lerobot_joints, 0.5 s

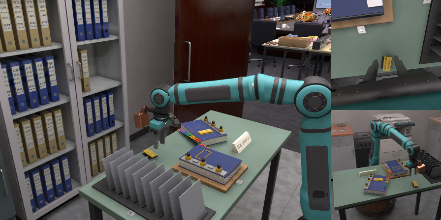R joints -30 6 96 1 74 9, 638 341 82, 4 5 -100, -35 94 3, 44. Base. Camera -248 1011 695, 72 -58 -38, -62 -78 0
{"j1.pos": -30.2, "j2.pos": 6.0, "j3.pos": 96.0, "j4.pos": 1.4, "j5.pos": 74.1, "j6.pos": 9.3, "grip.pos": 40, "forward.pos": 0.0, "left.pos": 0.0, "turn_left.pos": 0.0}

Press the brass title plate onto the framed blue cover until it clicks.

{"j1.pos": -29.6, "j2.pos": 12.4, "j3.pos": 89.4, "j4.pos": 0.1, "j5.pos": 77.8, "j6.pos": 27.5, "grip.pos": 40, "forward.pos": 0.0, "left.pos": -0.1, "turn_left.pos": 0.0}
